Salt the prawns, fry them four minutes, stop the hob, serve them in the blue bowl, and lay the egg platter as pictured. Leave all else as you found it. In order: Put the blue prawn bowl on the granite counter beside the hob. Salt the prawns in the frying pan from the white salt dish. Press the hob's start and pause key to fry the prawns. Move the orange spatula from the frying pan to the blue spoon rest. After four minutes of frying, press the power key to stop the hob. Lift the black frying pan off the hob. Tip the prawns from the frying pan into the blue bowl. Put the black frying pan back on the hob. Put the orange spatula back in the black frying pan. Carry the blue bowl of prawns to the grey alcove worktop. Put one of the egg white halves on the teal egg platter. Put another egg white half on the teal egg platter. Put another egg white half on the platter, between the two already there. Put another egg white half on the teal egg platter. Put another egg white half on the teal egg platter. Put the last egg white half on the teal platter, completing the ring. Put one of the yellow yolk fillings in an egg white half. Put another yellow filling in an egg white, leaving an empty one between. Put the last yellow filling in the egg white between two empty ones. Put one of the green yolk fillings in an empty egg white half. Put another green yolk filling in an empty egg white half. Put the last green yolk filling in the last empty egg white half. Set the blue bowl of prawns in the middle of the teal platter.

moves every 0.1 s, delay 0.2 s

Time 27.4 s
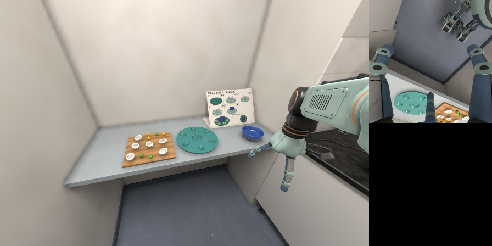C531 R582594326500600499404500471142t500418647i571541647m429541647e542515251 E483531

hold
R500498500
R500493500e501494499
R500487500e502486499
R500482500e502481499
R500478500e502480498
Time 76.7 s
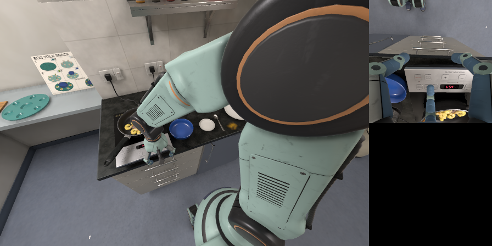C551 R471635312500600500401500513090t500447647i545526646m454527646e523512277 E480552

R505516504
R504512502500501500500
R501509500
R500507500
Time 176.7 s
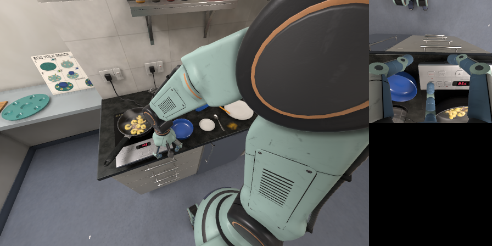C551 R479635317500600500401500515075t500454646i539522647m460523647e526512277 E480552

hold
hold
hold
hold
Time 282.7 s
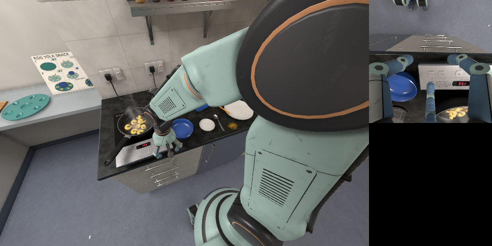C551 R479635317500600500401500515075t500454646i539522647m460523647e526512277 E480552

hold
hold
hold
hold
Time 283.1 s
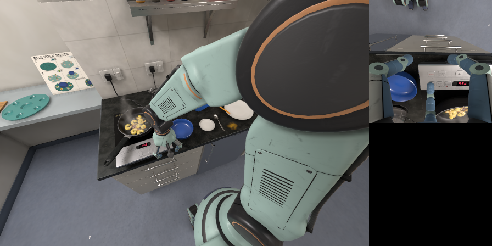C551 R479635317500600500401500515075t500454646i539522647m460523647e526512277 E480552

hold
hold
hold
hold
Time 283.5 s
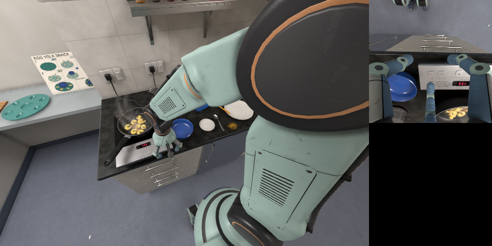C551 R479635317500600500401500515075t500454646i539522647m460523647e526512277 E480552

hold
hold
hold
hold
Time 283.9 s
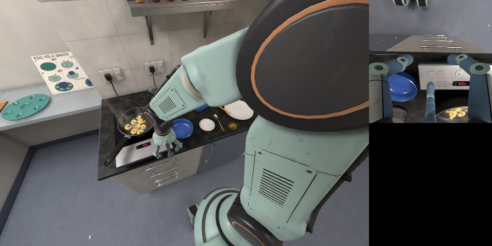C551 R479635317500600500401500515075t500454646i539522647m460523647e526512277 E480552

hold
hold
hold
hold
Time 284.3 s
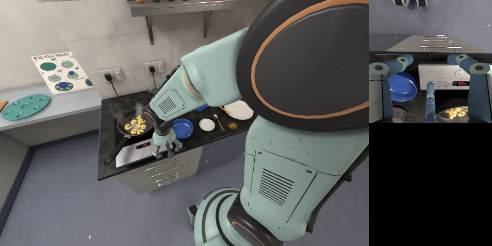C551 R479635317500600500401500515075t500454646i539522647m460523647e526512277 E480552

hold
hold
hold
hold
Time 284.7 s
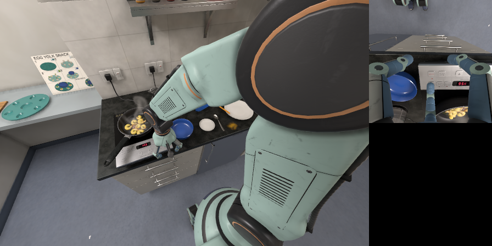C551 R479635317500600500401500515075t500454646i539522647m460523647e526512277 E480552

hold
hold
hold
hold
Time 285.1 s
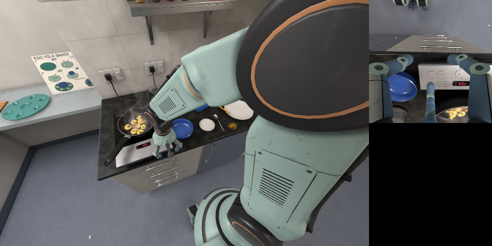C551 R479635317500600500401500515075t500454646i539522647m460523647e526512277 E480552

hold
hold
hold
hold
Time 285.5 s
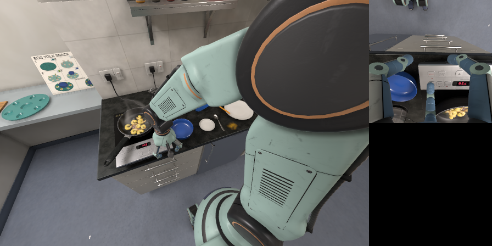C551 R479635317500600500401500515075t500454646i539522647m460523647e526512277 E480552

hold
hold
hold
hold
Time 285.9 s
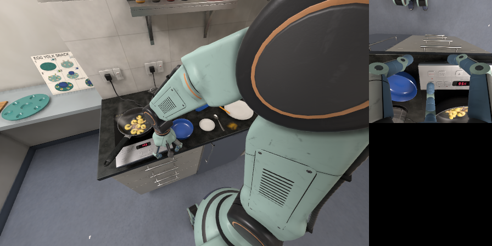C551 R479635317500600500401500515075t500454646i539522647m460523647e526512277 E480552

hold
hold
hold
hold
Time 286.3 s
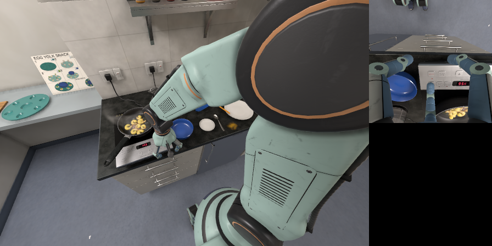C551 R479635317500600500401500515075t500454646i539522647m460523647e526512277 E480552

hold
hold
hold
hold
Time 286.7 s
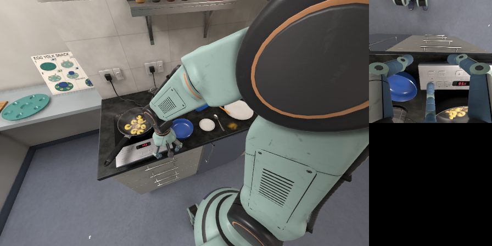C551 R479635317500600500401500515075t500454646i539522647m460523647e526512277 E480552

hold
hold
hold
hold
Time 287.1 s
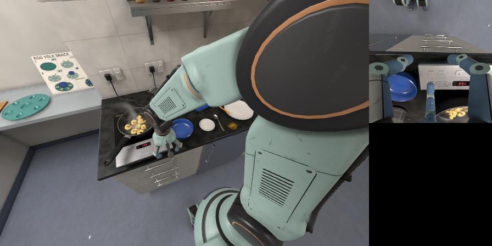C551 R479635317500600500401500515075t500454646i539522647m460523647e526512277 E480552

hold
hold
hold
hold
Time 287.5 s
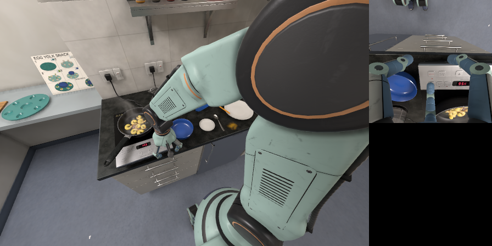C551 R479635317500600500401500515075t500454646i539522647m460523647e526512277 E480552

hold
hold
hold
hold
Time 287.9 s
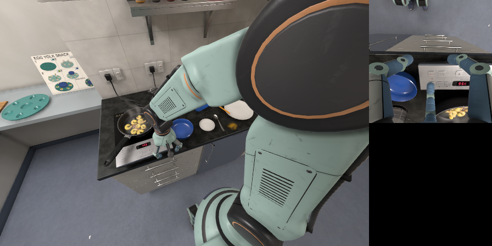C551 R479635317500600500401500515075t500454646i539522647m460523647e526512277 E480552

hold
hold
hold
hold
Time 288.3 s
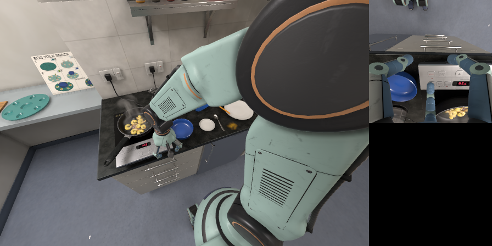C551 R479635317500600500401500515075t500454646i539522647m460523647e526512277 E480552

hold
hold
hold
hold
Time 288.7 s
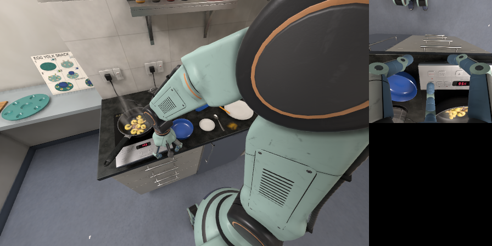C551 R479635317500600500401500515075t500454646i539522647m460523647e526512277 E480552

hold
hold
hold
hold
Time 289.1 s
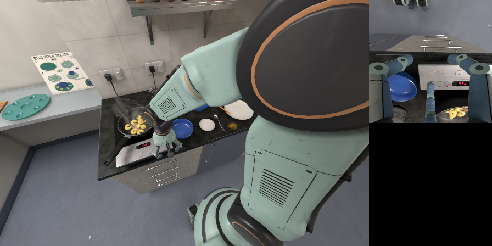C551 R479635317500600500401500515075t500454646i539522647m460523647e526512277 E480552

hold
hold
hold
hold
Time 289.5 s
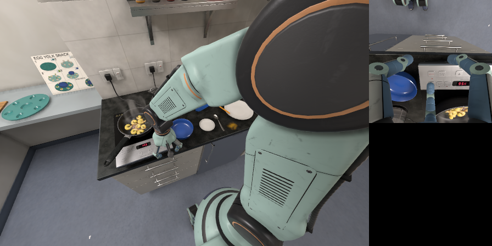C551 R479635317500600500401500515075t500454646i539522647m460523647e526512277 E480552

hold
hold
hold
hold
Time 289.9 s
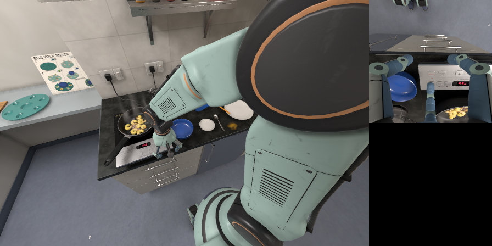C551 R479635317500600500401500515075t500454646i539522647m460523647e526512277 E480552

hold
hold
hold
hold
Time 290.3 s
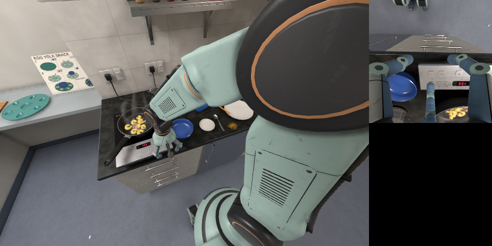C551 R479635317500600500401500515075t500454646i539522647m460523647e526512277 E480552

hold
hold
hold
hold
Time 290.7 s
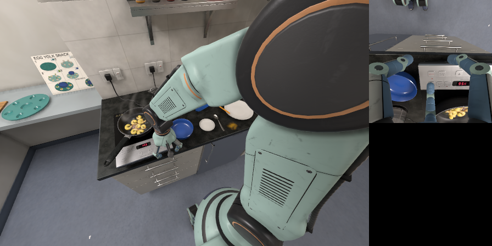C551 R479635317500600500401500515075t500454646i539522647m460523647e526512277 E480552

hold
hold
hold
hold
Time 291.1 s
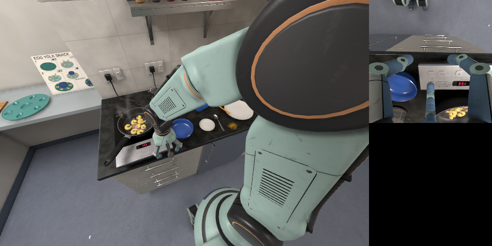C551 R479635317500600500401500515075t500454646i539522647m460523647e526512277 E480552

hold
hold
hold
hold
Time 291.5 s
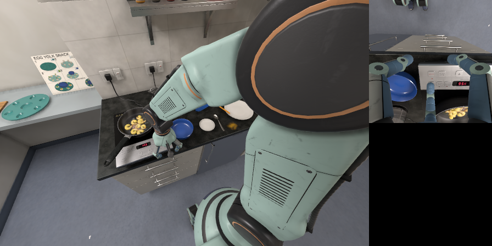C551 R479635317500600500401500515075t500454646i539522647m460523647e526512277 E480552

hold
hold
hold
hold
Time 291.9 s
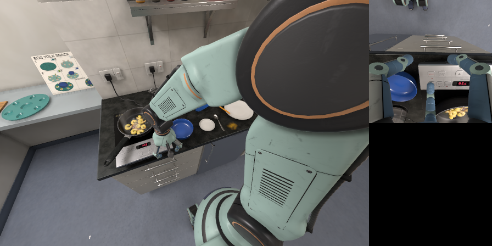C551 R479635317500600500401500515075t500454646i539522647m460523647e526512277 E480552

hold
hold
hold
hold
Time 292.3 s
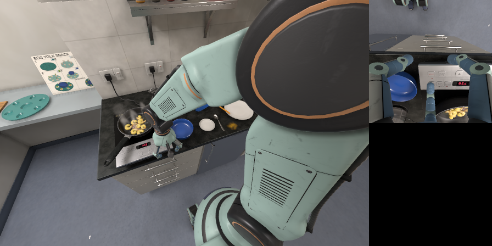C551 R479635317500600500401500515075t500454646i539522647m460523647e526512277 E480552

hold
hold
hold
hold
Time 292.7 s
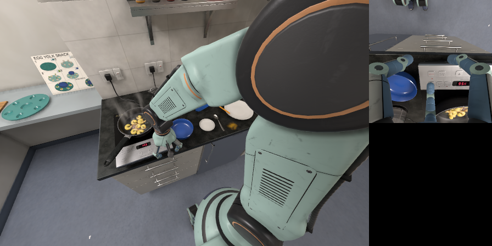C551 R479635317500600500401500515075t500454646i539522647m460523647e526512277 E480552

hold
hold
hold
hold
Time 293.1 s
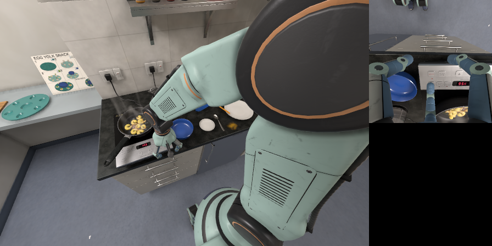C551 R479635317500600500401500515075t500454646i539522647m460523647e526512277 E480552

hold
hold
hold
hold
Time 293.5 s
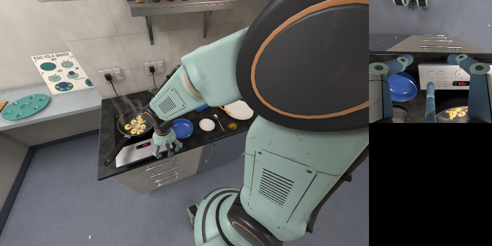C551 R479635317500600500401500515075t500454646i539522647m460523647e526512277 E480552

hold
hold
hold
hold
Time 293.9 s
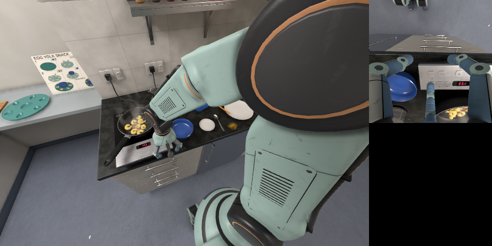C551 R479635317500600500401500515075t500454646i539522647m460523647e526512277 E480552

hold
hold
hold
hold
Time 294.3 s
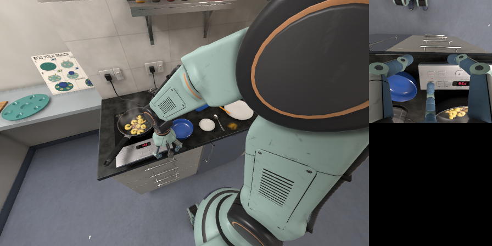C551 R479635317500600500401500515075t500454646i539522647m460523647e526512277 E480552

hold
hold
hold
hold
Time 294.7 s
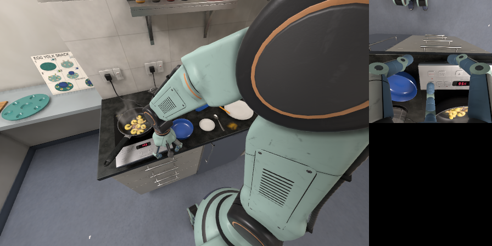C551 R479635317500600500401500515075t500454646i539522647m460523647e526512277 E480552

hold
hold
hold
hold
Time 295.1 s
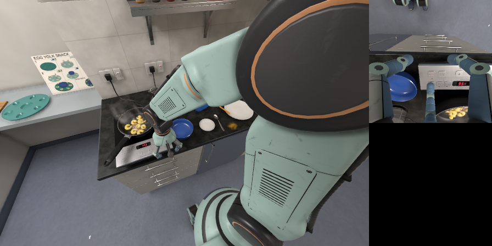C551 R479635317500600500401500515075t500454646i539522647m460523647e526512277 E480552

hold
hold
hold
hold
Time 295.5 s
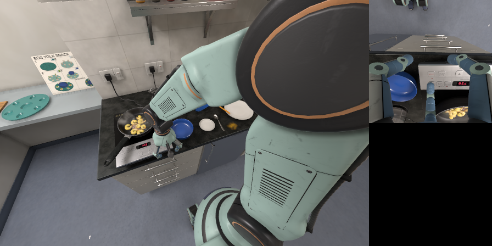C551 R479635317500600500401500515075t500454646i539522647m460523647e526512277 E480552

hold
hold
hold
hold
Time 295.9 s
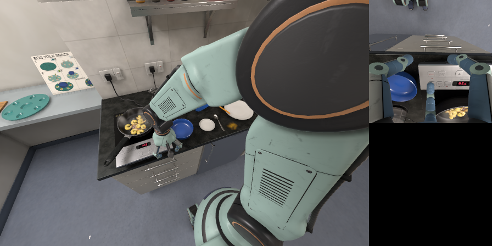C551 R479635317500600500401500515075t500454646i539522647m460523647e526512277 E480552

hold
hold
hold
hold
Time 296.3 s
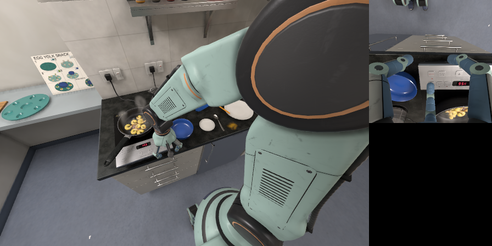C551 R479635317500600500401500515075t500454646i539522647m460523647e526512277 E480552

hold
hold
hold
hold
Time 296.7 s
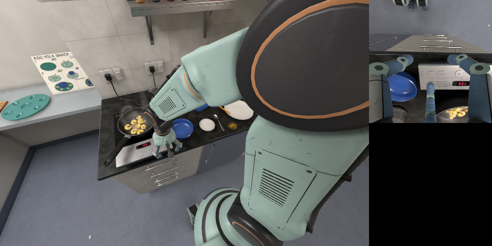C551 R479635317500600500401500515075t500454646i539522647m460523647e526512277 E480552

hold
hold
hold
hold
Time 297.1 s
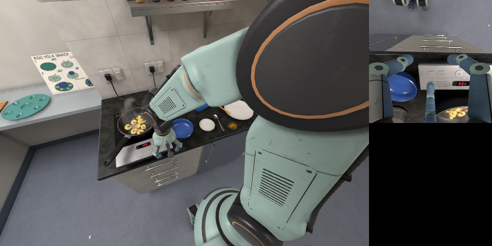C551 R479635317500600500401500515075t500454646i539522647m460523647e526512277 E480552

hold
hold
hold
hold
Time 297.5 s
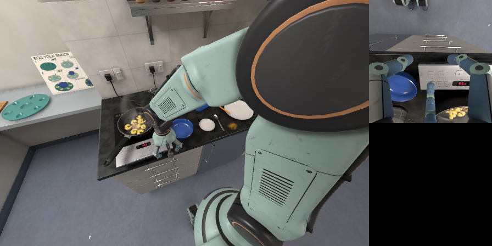C551 R479635317500600500401500515075t500454646i539522647m460523647e526512277 E480552

hold
hold
hold
hold
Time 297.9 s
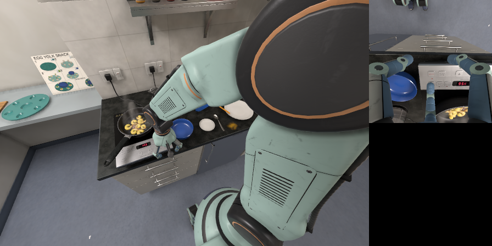C551 R479635317500600500401500515075t500454646i539522647m460523647e526512277 E480552

hold
hold
hold
hold
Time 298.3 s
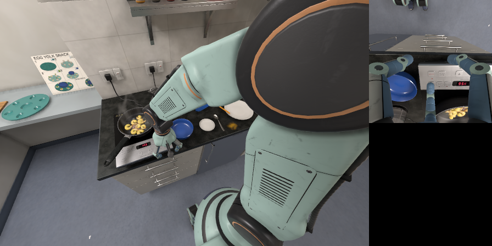C551 R479635317500600500401500515075t500454646i539522647m460523647e526512277 E480552

hold
hold
hold
hold
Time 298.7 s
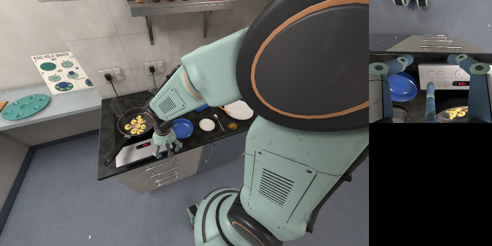C551 R479635317500600500401500515075t500454646i539522647m460523647e526512277 E480552

hold
hold
hold
hold
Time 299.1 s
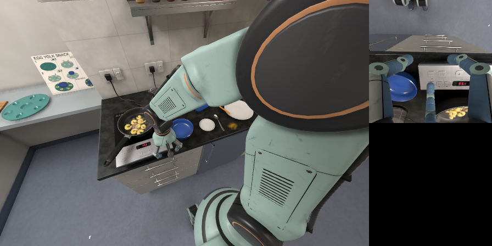C551 R479635317500600500401500515075t500454646i539522647m460523647e526512277 E480552

hold
hold
hold
hold
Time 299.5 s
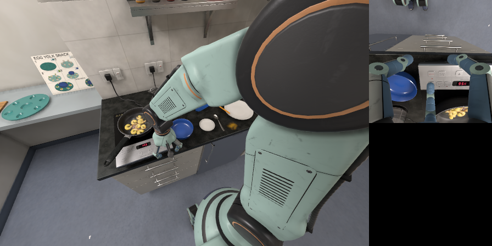C551 R479635317500600500401500515075t500454646i539522647m460523647e526512277 E480552

hold
hold
hold
hold
